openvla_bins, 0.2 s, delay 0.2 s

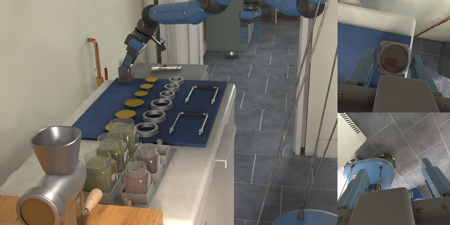R 347 -315 2185, 5 92 40, 62 -34 71, 94. L -158 -179 1956, -44 77 45, 23 -39 89, 64. Base. Camera 677, -5 -92 -40

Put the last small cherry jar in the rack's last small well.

128 128 128 128 128 128 255 127 129 129 128 128 128 119 128 128 128
